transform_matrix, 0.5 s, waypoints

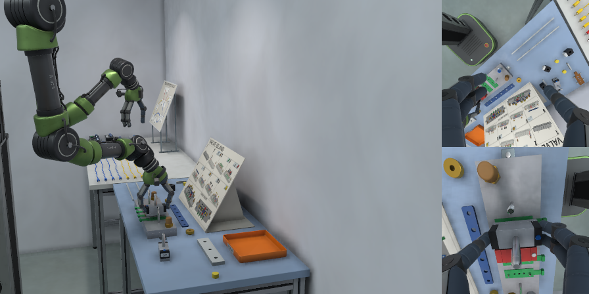R 428 29 879, 0 0 -100, -100 -1 0, 68, tips 0 -43 145, 12 43 147, -12 43 147. L 402 360 1146, 0 0 -100, 71 71 0, 87, tips 0 53 146, 12 -51 147, -12 -51 147. Base. Camera 172 -1632 1453, 29 94 -21, 96 -29 0
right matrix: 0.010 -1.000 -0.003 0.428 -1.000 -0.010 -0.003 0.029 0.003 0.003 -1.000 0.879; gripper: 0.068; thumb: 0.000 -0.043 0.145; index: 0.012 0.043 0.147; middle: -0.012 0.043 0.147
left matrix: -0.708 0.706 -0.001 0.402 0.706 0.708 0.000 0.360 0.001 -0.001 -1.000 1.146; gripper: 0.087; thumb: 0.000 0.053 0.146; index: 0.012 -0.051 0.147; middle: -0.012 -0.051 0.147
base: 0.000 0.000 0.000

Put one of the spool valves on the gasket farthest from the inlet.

right matrix: 0.001 -1.000 0.002 0.430 -1.000 -0.001 0.003 0.028 -0.003 -0.002 -1.000 0.874; gripper: 0.054; thumb: 0.000 -0.025 0.143; index: 0.012 0.028 0.146; middle: -0.012 0.028 0.146
left matrix: -0.708 0.706 -0.002 0.402 0.706 0.708 0.001 0.360 0.002 -0.001 -1.000 1.146; index: 0.012 -0.052 0.146; middle: -0.012 -0.052 0.147
